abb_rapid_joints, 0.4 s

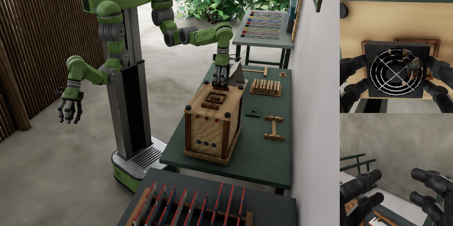R joints 62 -12 72 70 140 118 -40, 330 -666 351, 26 -51 -82, -39 72 -57, 37, tips 18 -26 147, 18 27 146, -18 26 147, -18 -26 146. L joints -14 51 46 16 119 148 -116, 655 51 387, 1 0 -100, 35 -94 0, 73, tips 19 45 146, 18 -44 146, -18 -44 146, -18 44 146. Torso joints 735. Base. Camera 1465 -1132 1085, -60 59 -54, 72 70 -4
T_ROB_R: MoveAbsJ [62.0,-11.7,72.5,70.2,139.9,118.2,-40.1], vmax, fine, tool0;
T_ROB_R: g_MoveTo 37.3;
T_ROB_R: Set_thumb [18.5,-26.5,146.6];
T_ROB_R: Set_index [18.4,26.8,146.5];
T_ROB_R: Set_middle [-18.4,26.0,146.6];
T_ROB_R: Set_ring [-18.4,-26.4,146.5];
T_ROB_L: MoveAbsJ [-14.3,51.2,46.1,16.1,119.4,148.2,-115.8], vmax, fine, tool0;
T_ROB_L: g_MoveTo 72.7;
T_ROB_L: Set_thumb [19.0,44.7,146.4];
T_ROB_L: Set_index [18.4,-44.0,146.4];
T_ROB_L: Set_middle [-18.4,-44.3,146.5];
T_ROB_L: Set_ring [-18.4,44.4,146.3];
Set_torso [734.6];
Set_base [0.0,0.0,0.0];

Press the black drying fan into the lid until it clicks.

T_ROB_R: MoveAbsJ [62.0,-11.8,72.7,70.3,139.8,118.3,-40.2], vmax, fine, tool0;
T_ROB_R: g_MoveTo 37.2;
T_ROB_R: Set_thumb [18.5,-26.6,146.5];
T_ROB_R: Set_index [18.4,27.3,146.7];
T_ROB_R: Set_middle [-18.4,25.6,146.7];
T_ROB_R: Set_ring [-18.4,-25.8,146.5];
T_ROB_L: MoveAbsJ [-18.1,53.6,34.5,22.5,124.4,142.5,-106.6], vmax, fine, tool0;
T_ROB_L: g_MoveTo 58.1;
T_ROB_L: Set_thumb [18.8,2.8,134.7];
T_ROB_L: Set_index [18.4,15.0,121.7];
T_ROB_L: Set_middle [-18.4,14.6,122.3];
T_ROB_L: Set_ring [-18.4,-14.7,121.6];
Set_base [0.0,-0.1,0.0];
